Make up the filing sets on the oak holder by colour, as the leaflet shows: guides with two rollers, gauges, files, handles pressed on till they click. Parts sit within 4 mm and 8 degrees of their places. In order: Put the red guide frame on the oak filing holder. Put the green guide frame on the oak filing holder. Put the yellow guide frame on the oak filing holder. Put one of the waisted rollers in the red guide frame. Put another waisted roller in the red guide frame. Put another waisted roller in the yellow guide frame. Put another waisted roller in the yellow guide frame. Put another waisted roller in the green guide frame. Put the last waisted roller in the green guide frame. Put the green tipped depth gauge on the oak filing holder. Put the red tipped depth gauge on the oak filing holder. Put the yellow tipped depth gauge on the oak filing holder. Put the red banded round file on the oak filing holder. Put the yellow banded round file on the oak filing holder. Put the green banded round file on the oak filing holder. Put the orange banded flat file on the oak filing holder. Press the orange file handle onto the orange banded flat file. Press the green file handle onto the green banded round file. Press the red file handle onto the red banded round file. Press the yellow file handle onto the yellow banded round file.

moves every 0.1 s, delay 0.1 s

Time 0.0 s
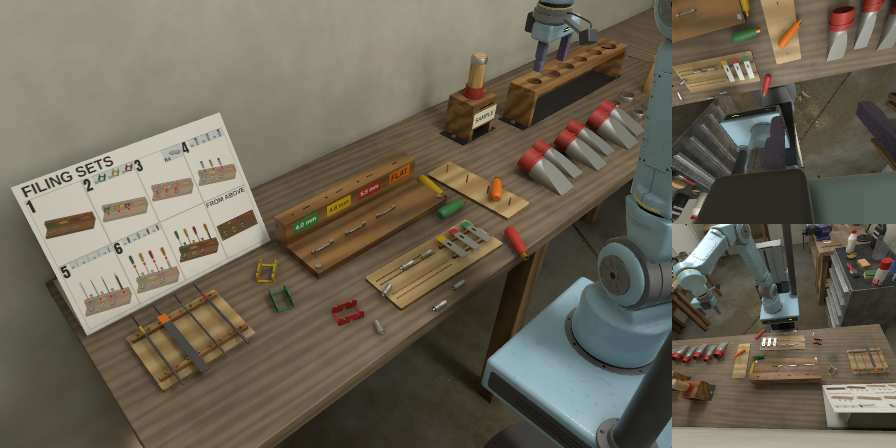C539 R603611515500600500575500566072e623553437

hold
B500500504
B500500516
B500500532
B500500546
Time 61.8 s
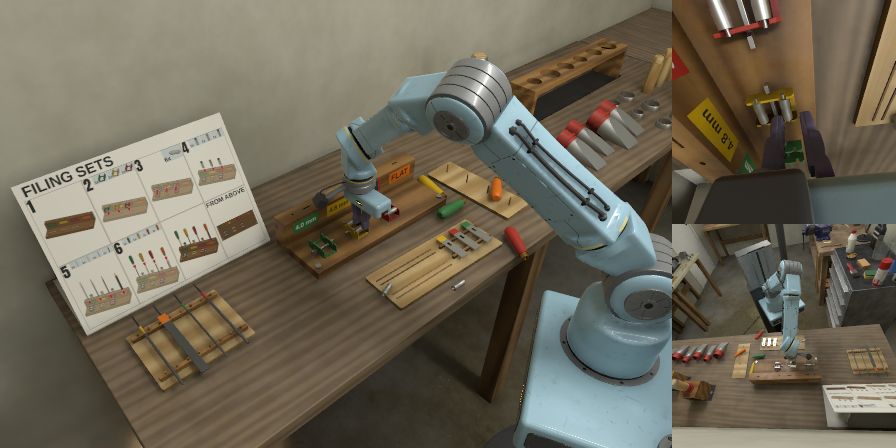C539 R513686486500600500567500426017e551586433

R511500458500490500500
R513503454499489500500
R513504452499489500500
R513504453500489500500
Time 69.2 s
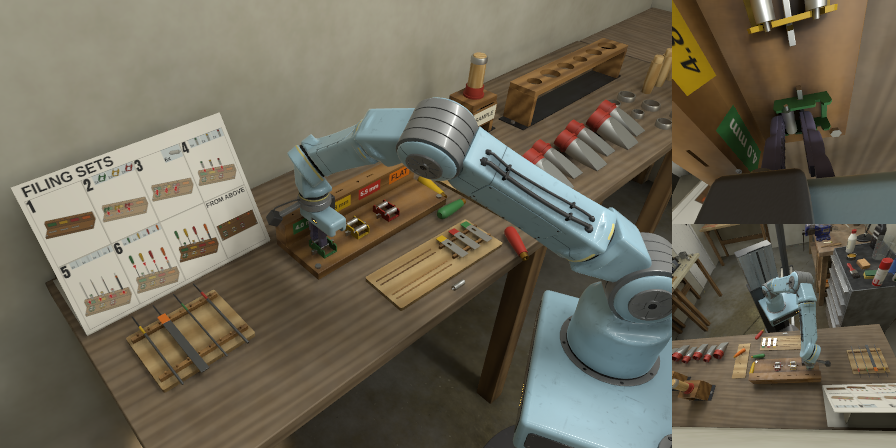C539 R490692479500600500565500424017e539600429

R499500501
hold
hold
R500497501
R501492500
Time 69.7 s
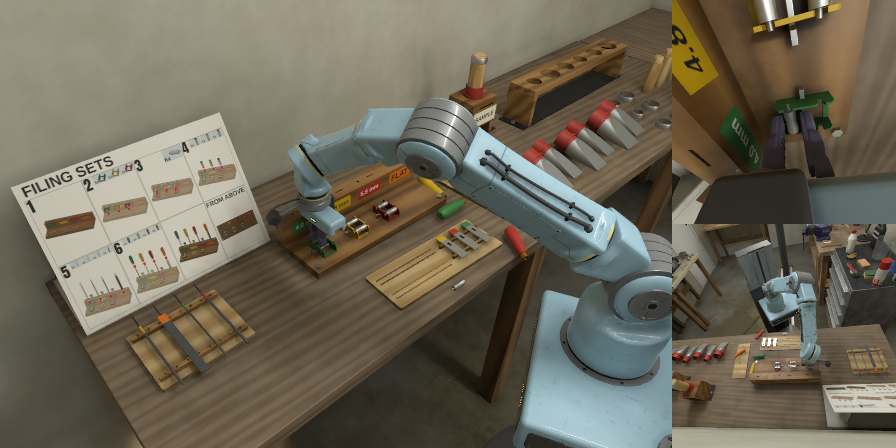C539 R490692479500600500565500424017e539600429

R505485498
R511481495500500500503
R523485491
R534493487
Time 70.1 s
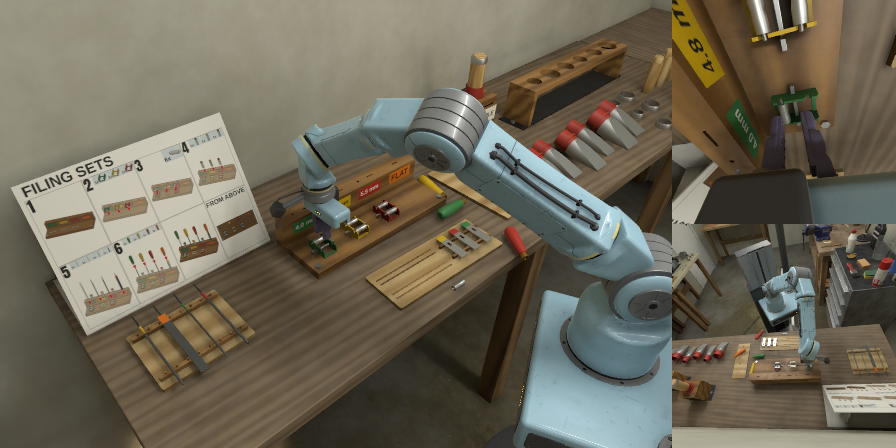C539 R493685478500600500565500424019e542596427

R541500485500501500500
R545503483
R547504483
R546504483
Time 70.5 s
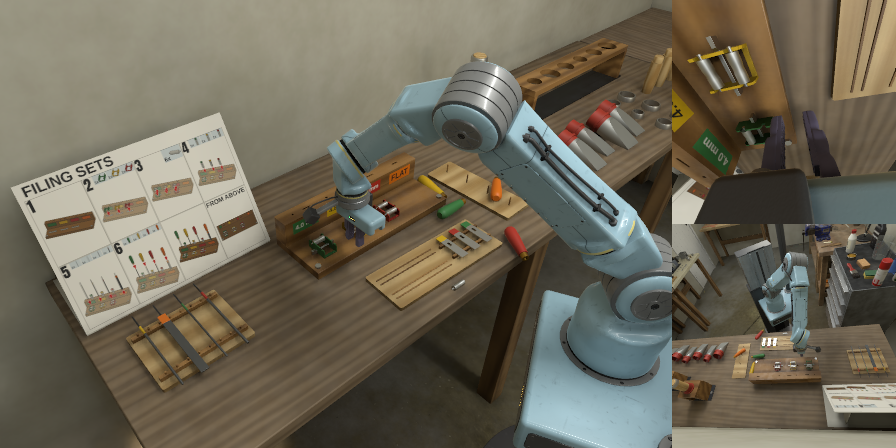C539 R512686471500600500565500424020e550584423

R546504483
R547504482499501500500
R547504482
R547504483
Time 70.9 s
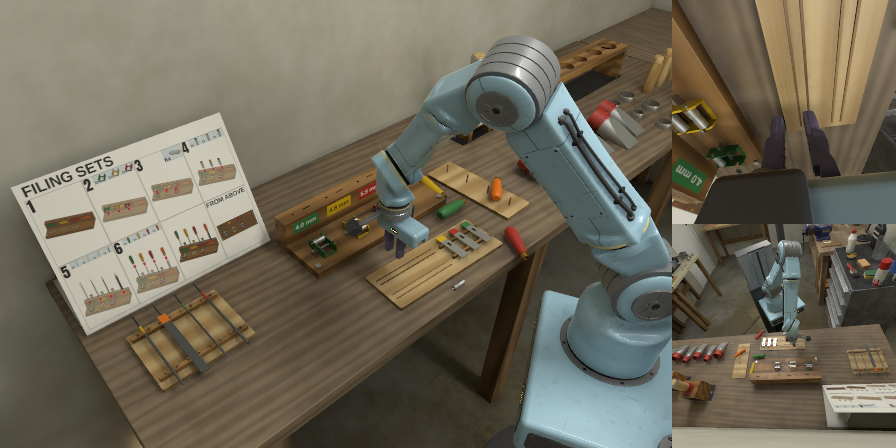C539 R532687464499600500564500423020e560575421

R546503483
R545504483
R544505484500501499500
R540507485
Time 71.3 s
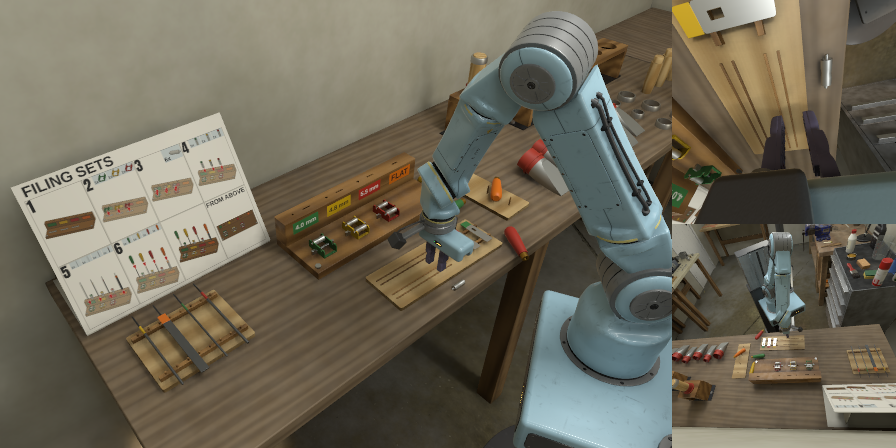C539 R552689456499600500564500423020e570567422

R526510490
R513512496
R504508499
hold
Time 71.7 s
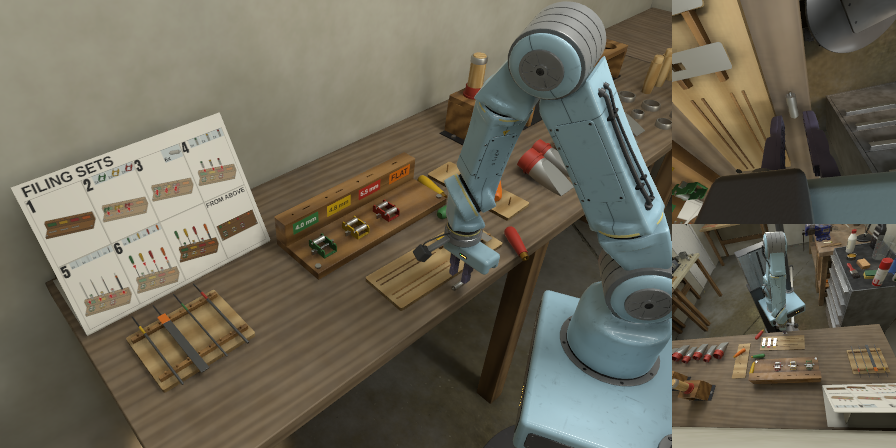C539 R562694453500600500564500423020e574566427

hold
hold
R500502500
R500504500
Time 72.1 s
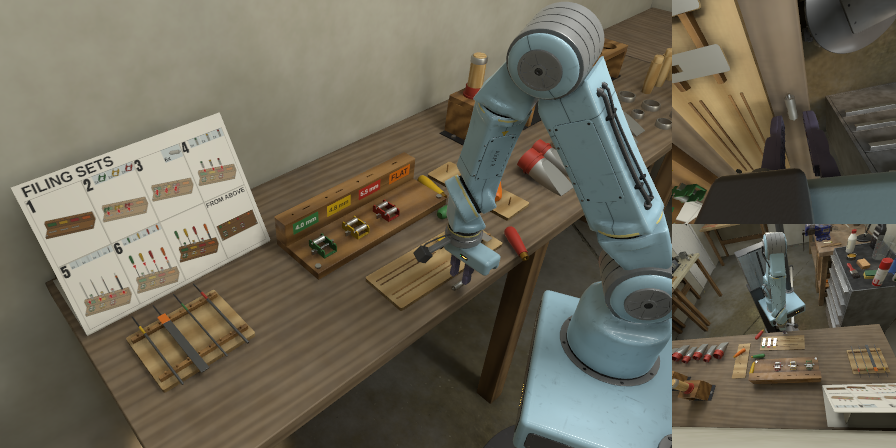C539 R562694453500600500564500423020e574566427

R500507500
R500510500
R500511499
R501509499
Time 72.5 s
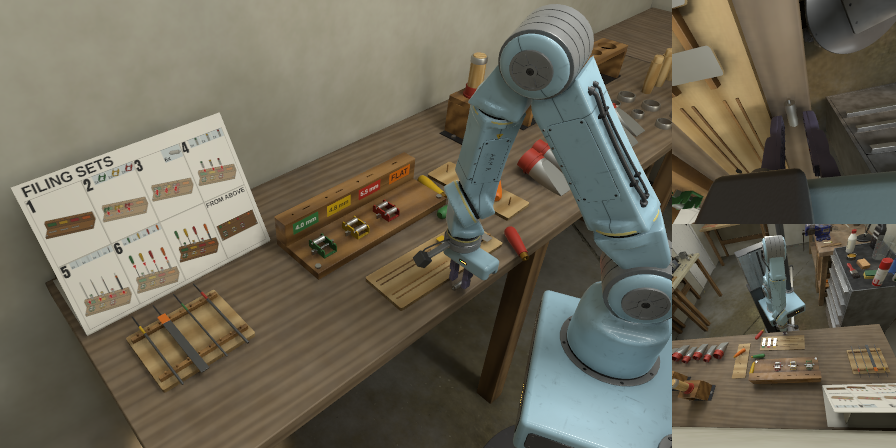C539 R562697453500600500563500423020e572568430

R501506499
R501504499
hold
hold
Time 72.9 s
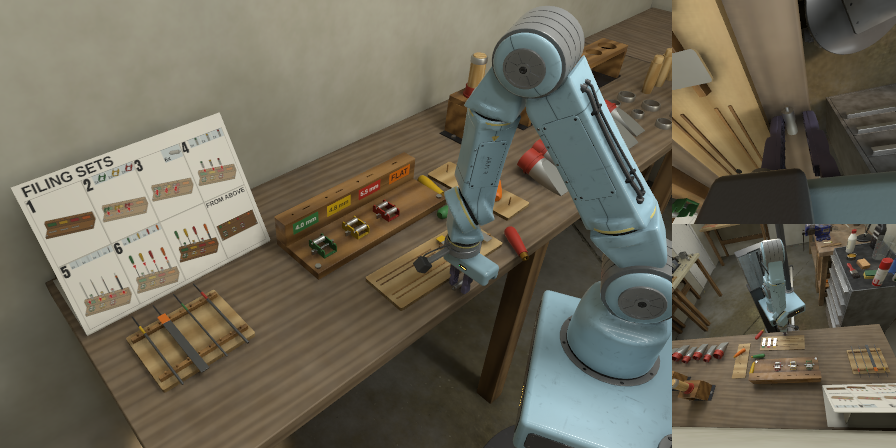C539 R563700452500600500563500423020e571570435

hold
R500500499500500501480
hold
R500500500500500500500
R500500500
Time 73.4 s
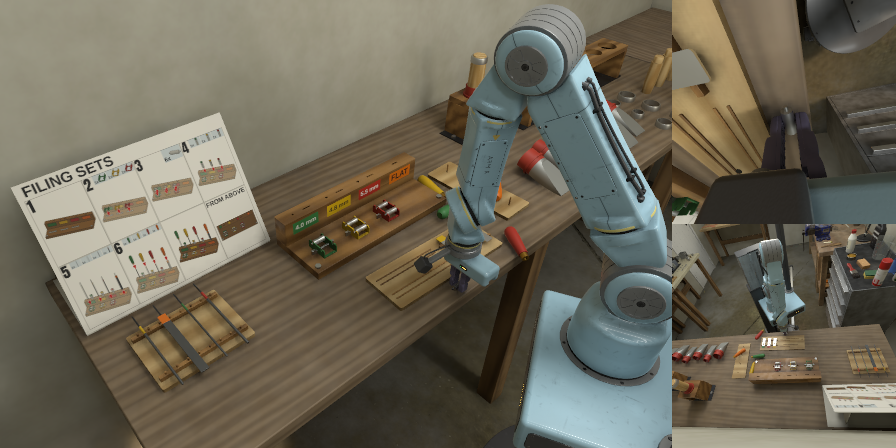C539 R563700452499600500563500423011e572569436

hold
hold
hold
hold
R497490501
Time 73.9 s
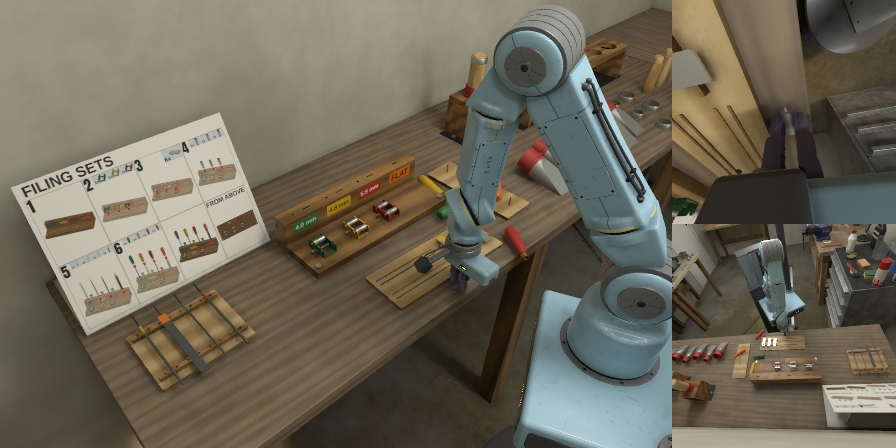C539 R563700452500600500563500423010e572569436

R491480503
R479479506
R466485511
R456490514
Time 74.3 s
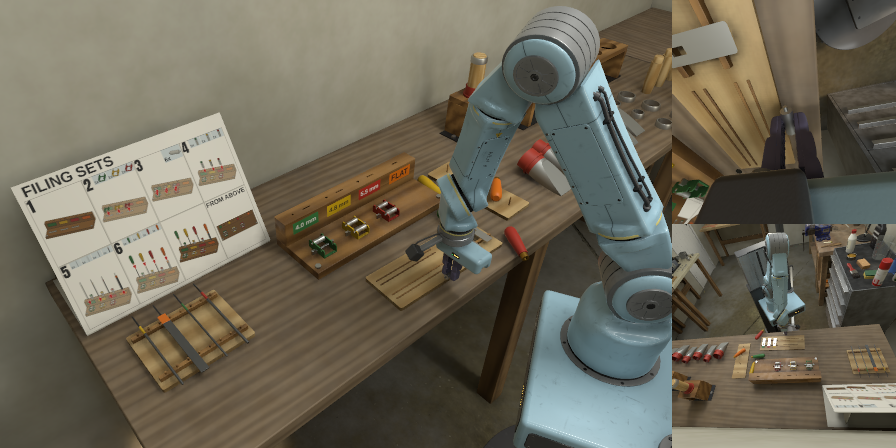C539 R556692454500600500563500423010e572567426

R451493515500499500500
R449494516
R449494517
R448493517
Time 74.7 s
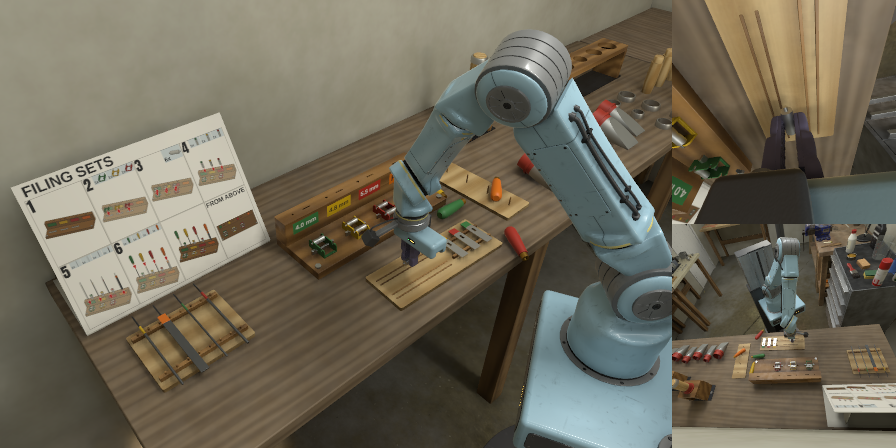C539 R535689461500600499564500423010e563572420

R448493516
R448493516
R449494517500499500500
R451495516
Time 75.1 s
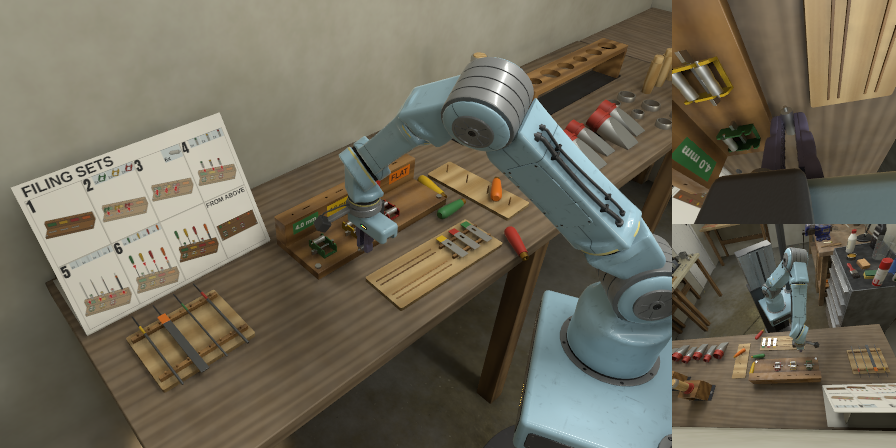C539 R512686467500600499564499423010e553581419

R454498514500499501500
R468504510
R484510506
R495508502
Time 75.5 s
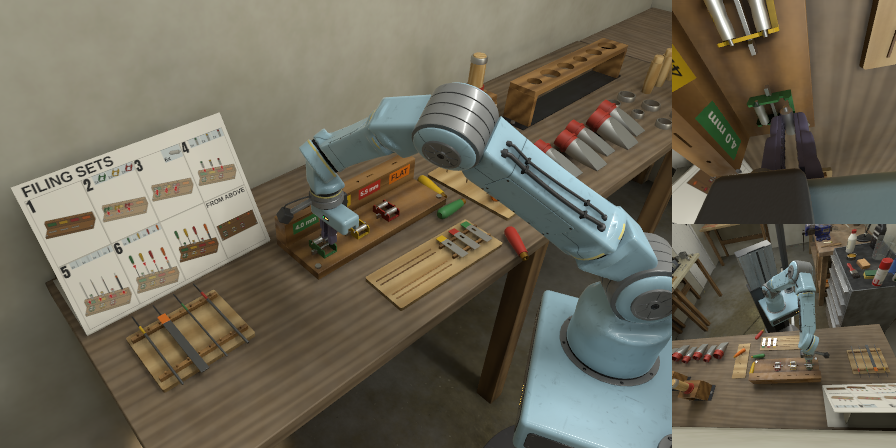C539 R496686473500600499565499424010e544591423

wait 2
R500500500
hold
R500501500499500501500
R500504500498500503500
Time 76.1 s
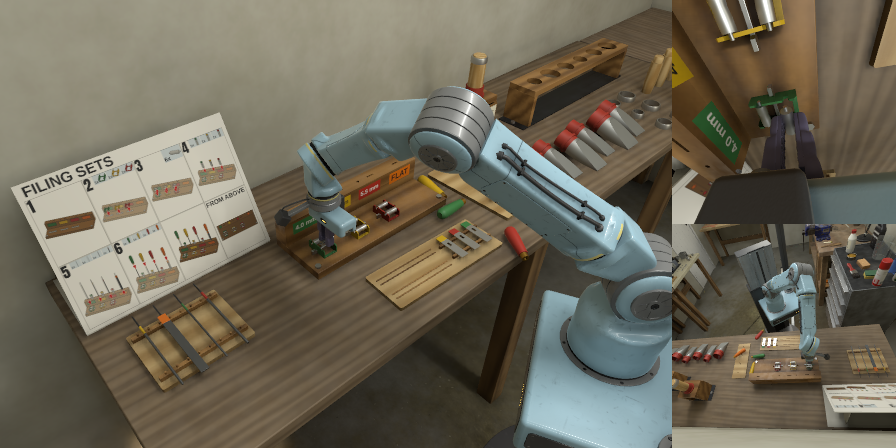C539 R495688473499600499565500424010e543593424

R500506500497501503500
R499505500498501503500
R500504500499500502500
R501502500
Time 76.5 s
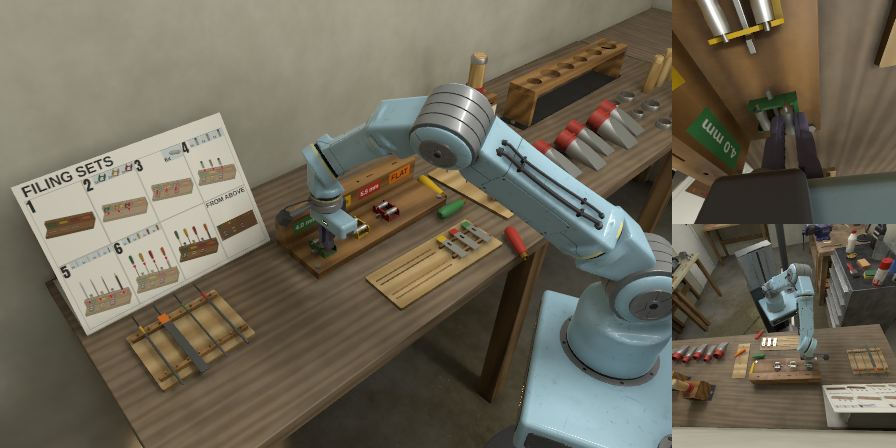C539 R495690473496600496564500423010e543593426

R501502501501500498500
R500502500503500495500
R500502499504500495500
hold
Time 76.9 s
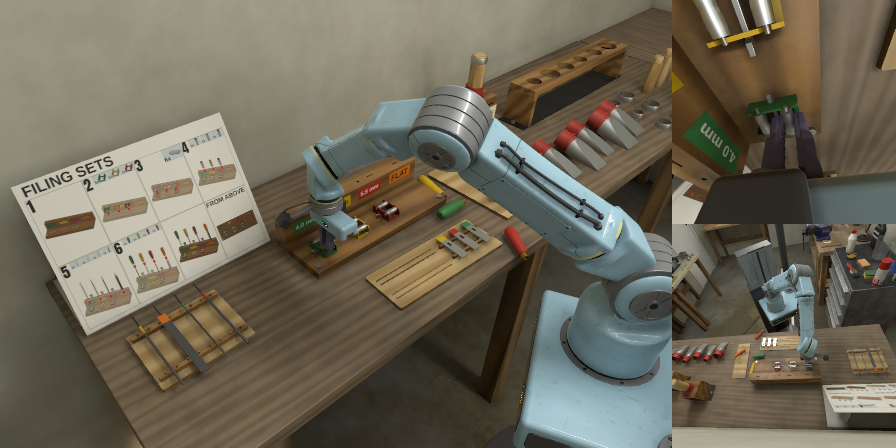C539 R495691473498600498564499424010e542594425

hold
hold
hold
R500502500
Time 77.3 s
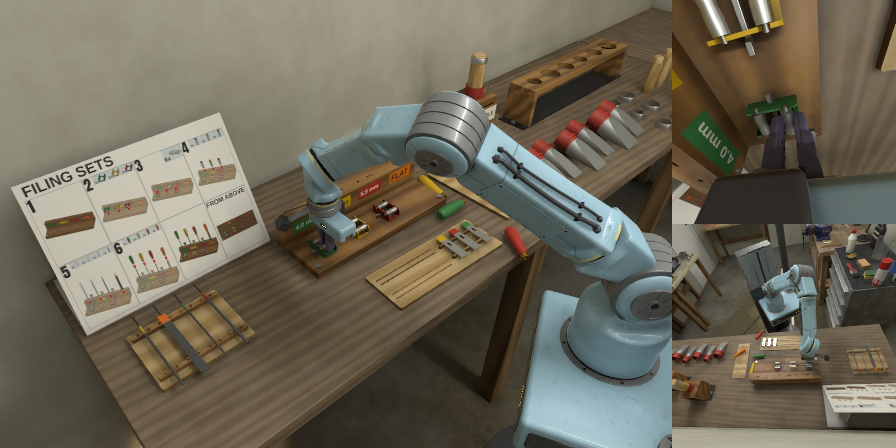C539 R495691473500600500564500423010e542595424

R500504500
R500504500
R500503500
hold
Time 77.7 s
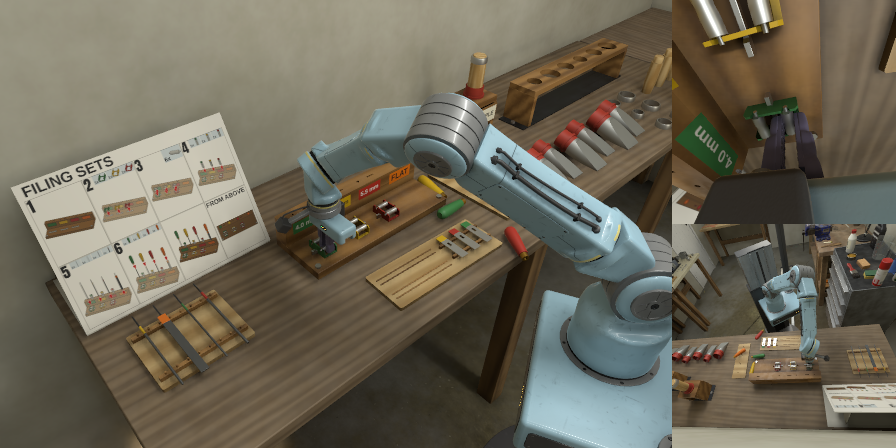C539 R495692473500600500564500423010e541596424

hold
R500500500500500500510
R500500500500500500506
hold
hold
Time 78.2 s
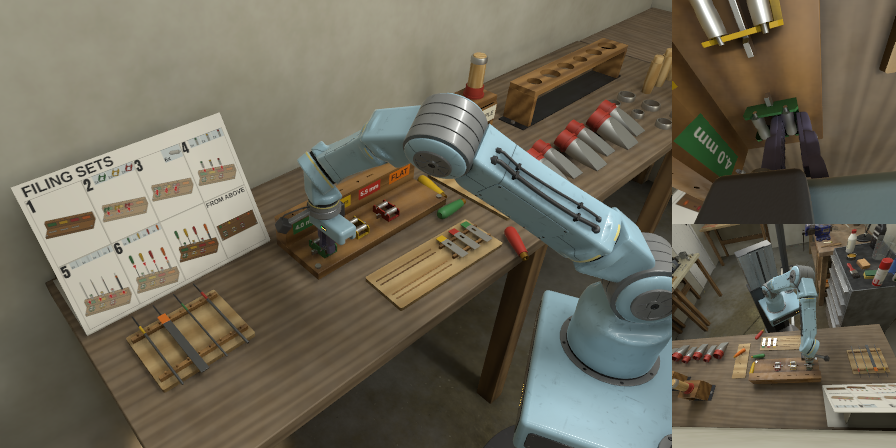C539 R495692473500600500564500423017e541596424

hold
R499500501
hold
R499501501
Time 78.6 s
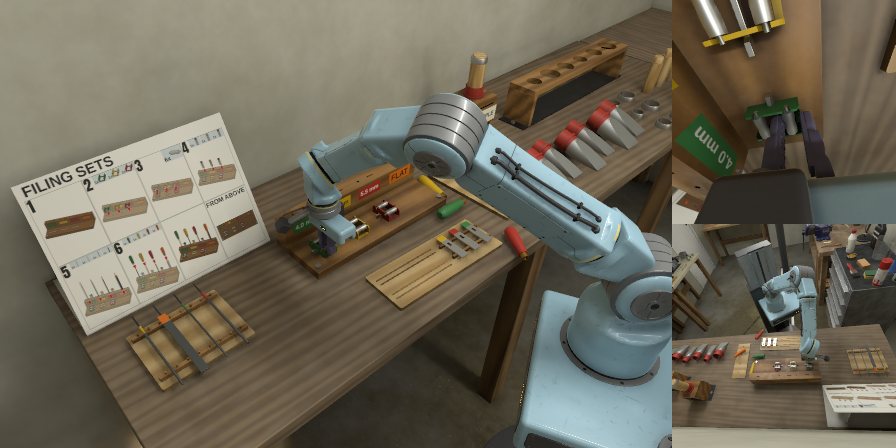C539 R495692473500600500564500423017e541596424

hold
hold
hold
R500495500
R501489501500499500500
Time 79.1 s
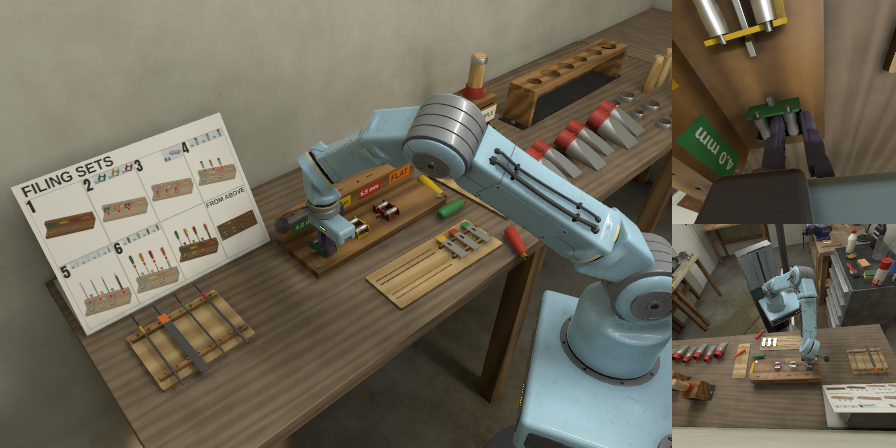C539 R495693473500600500564500423017e541596424

R504483501499497500500
R509481503498495500511
R517485505496491501500
R523494507495486501500
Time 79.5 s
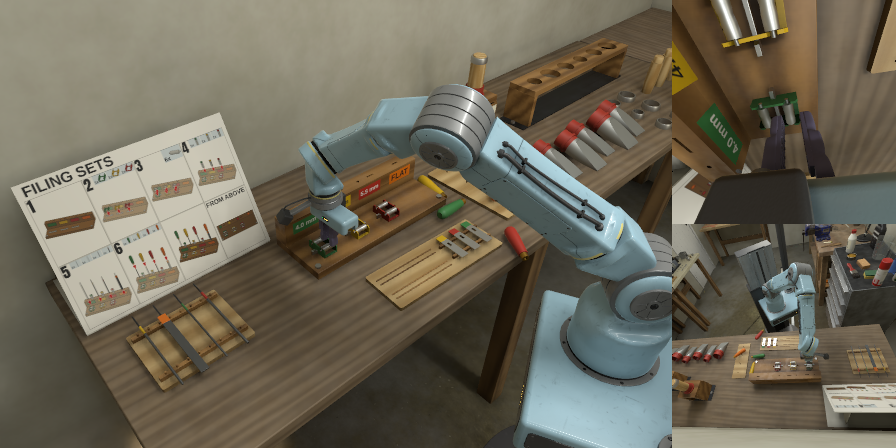C539 R497686474500600498568499426017e544592425

R527499509494483500500
R529501509493483500500
R530501509493483501500
R530501509493483501500
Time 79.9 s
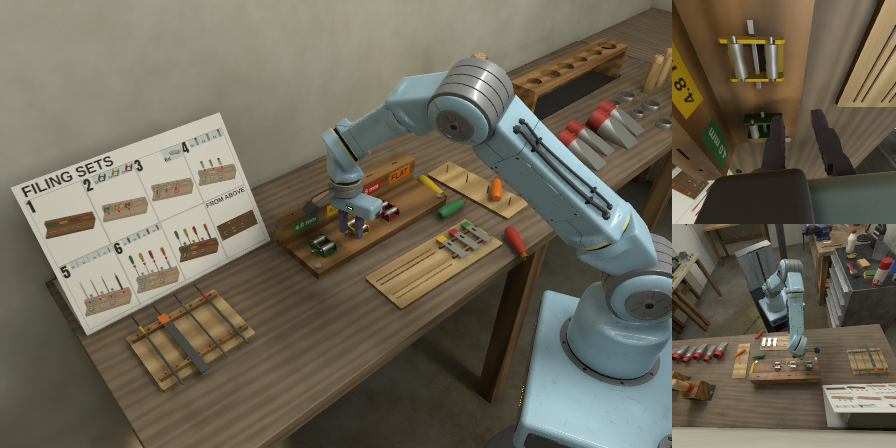C539 R508685477500599489583494444028e551586433

R530502508493482500500
R530502509493483500500
R530502509493483501500
R530501509494483501500
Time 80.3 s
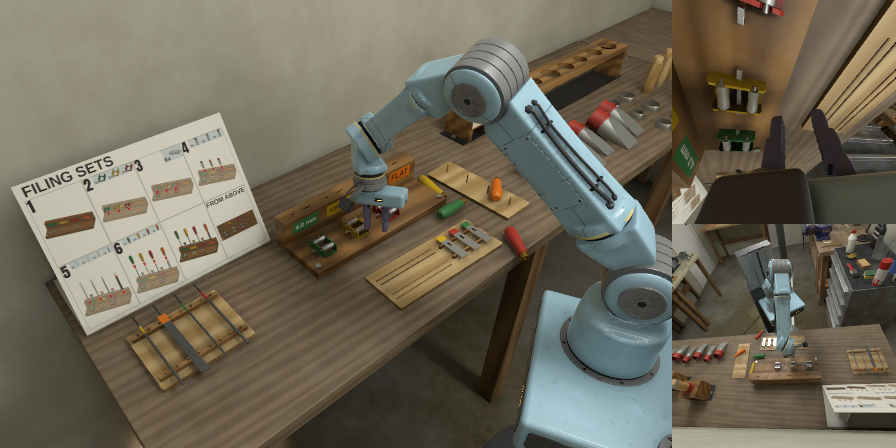C539 R521686481503598480595490469028e558583443

R531501509493483500500
R530501509493483500500
R530502510493483500500
R531501509493482501500
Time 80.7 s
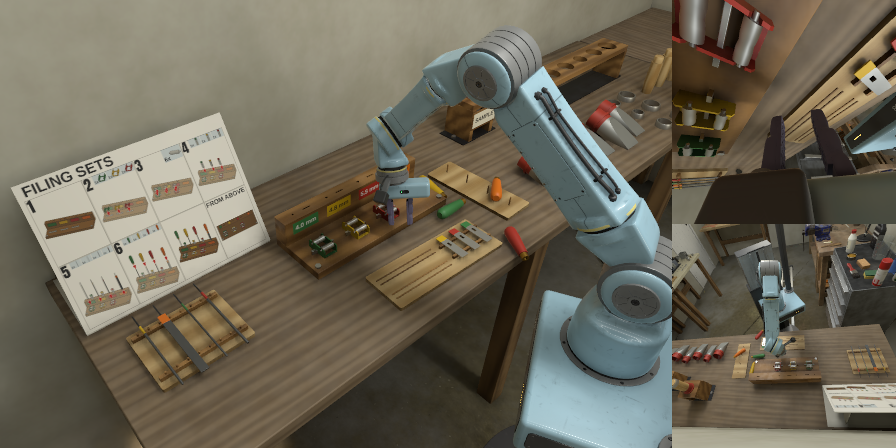C539 R534686485508596472599490495028e564582451

R530501509493483501500
R530501510494483500500
R530502509494483500500
R531502509493483501500
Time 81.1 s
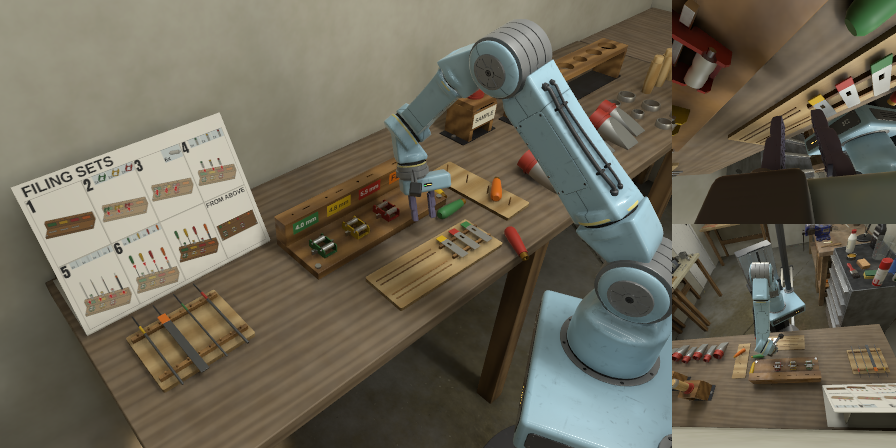C539 R547687490516593466597492523028e570582459

R532501510493482501500
R531501510493482500500
R529502509494483500500
R527504508494485500500
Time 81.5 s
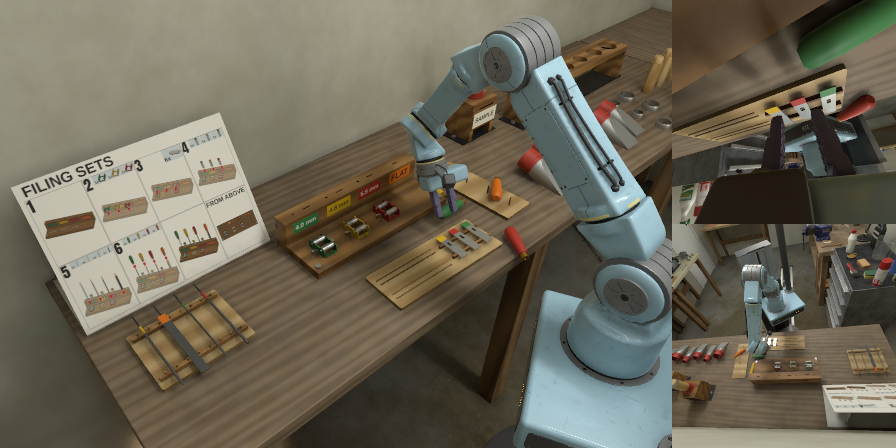C539 R561687494525589462587497549028e575582465

R521507503496490500500
R513510499498495500500
R506507498
R502503499
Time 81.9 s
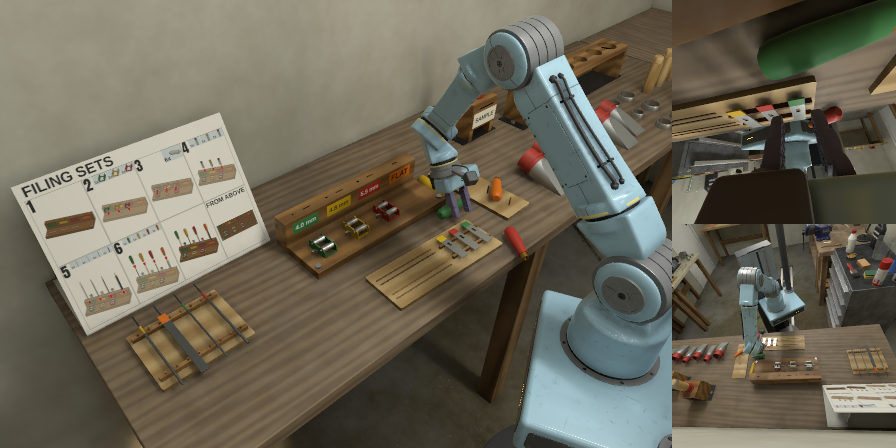C539 R570690496531587460579500562028e577584469

hold
hold
R500501500
R501503499
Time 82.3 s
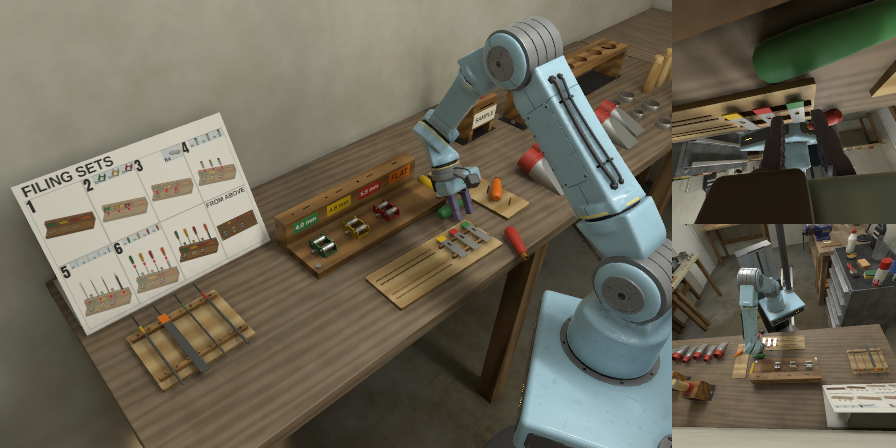C539 R571691495531587461578500562028e577584469

R502506497
R504509496
R505510496
R504508497500500501500
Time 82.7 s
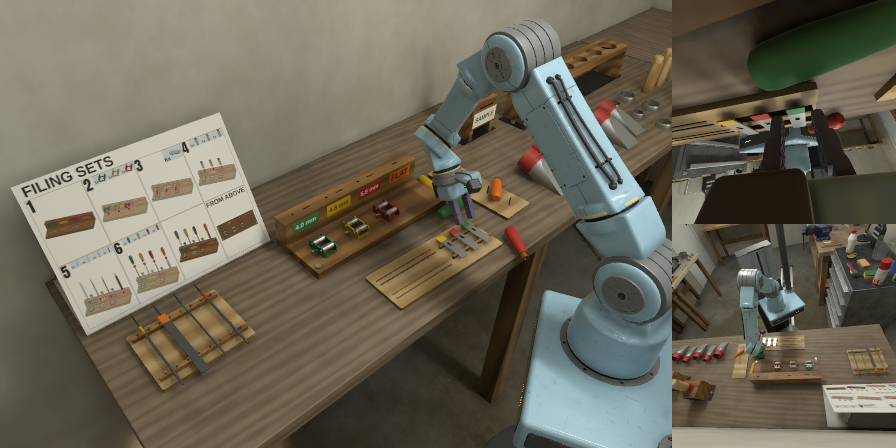C539 R572694494531586460578500562028e577585470

R503505499
R503503500
hold
hold
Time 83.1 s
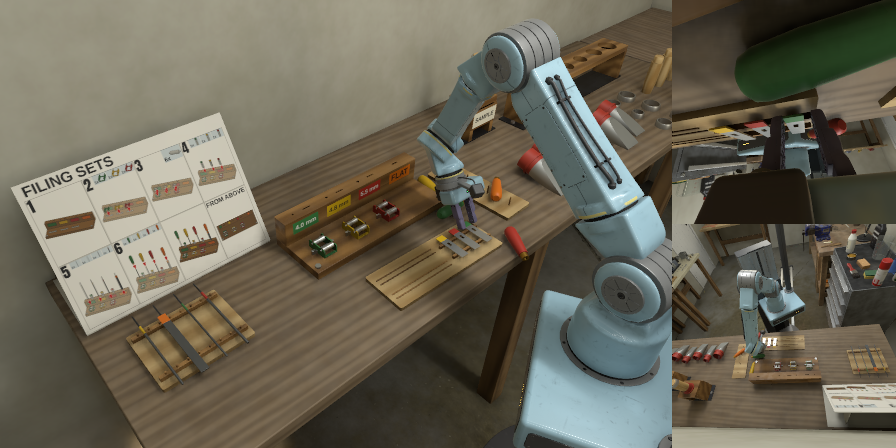C539 R573696494530587461578501562028e577586471

R500500500500500500472
hold
hold
hold
hold
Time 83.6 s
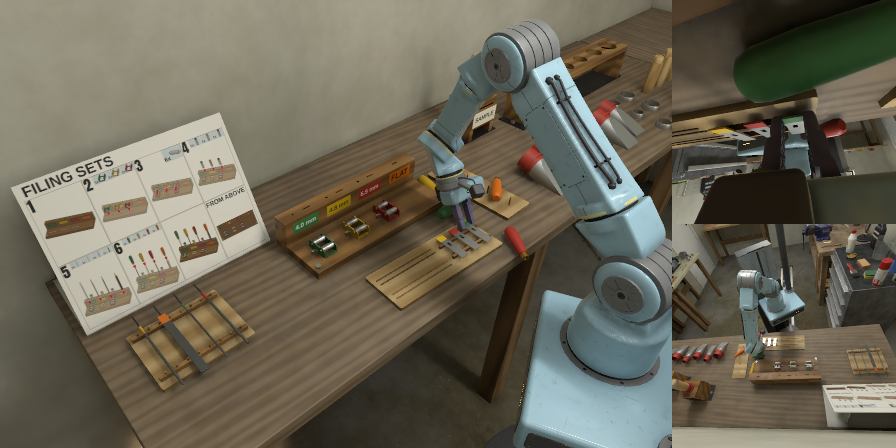C539 R573696494530587461578501562019e577586471

hold
hold
hold
R498489500501500500500
R494479500502500502500
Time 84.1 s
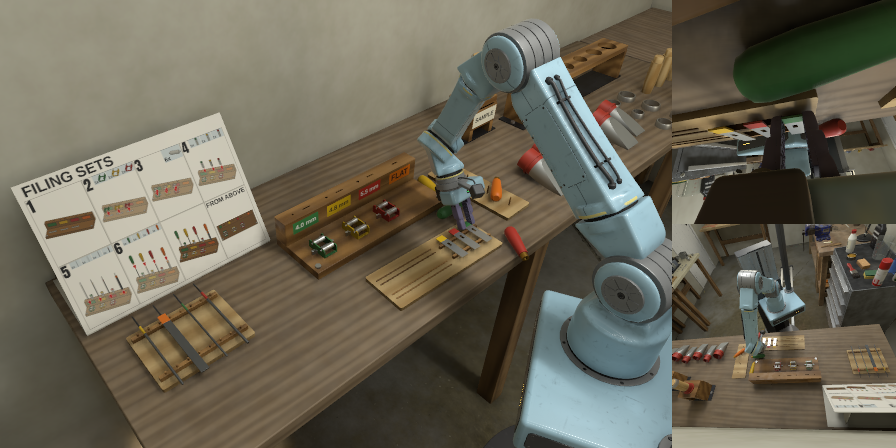C539 R573696494530587461578501562019e577586471

R484478499506500505500
R474482499510500508500
R466485499513499510500
R464487500514499511500
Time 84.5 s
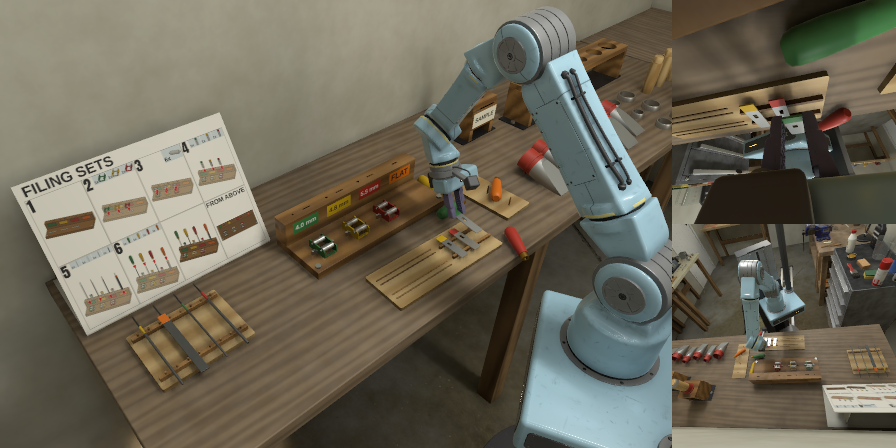C539 R565687493522593471578501562019e579579464

R462489499514500512500
R462489499514500512500
R461488500515500513500
R462488500515500512500
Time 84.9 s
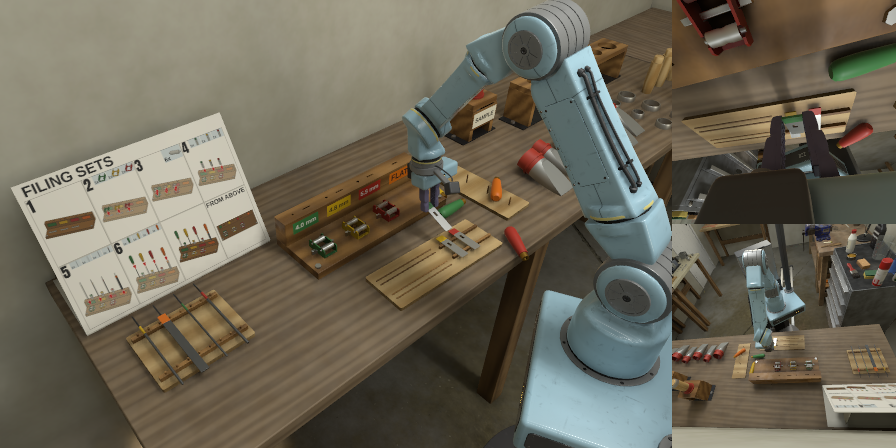C539 R549682493505599491578501563019e580572454

R462487499515500512500
R462487499514499512500
R462487500514499512500
R462487500515500512500
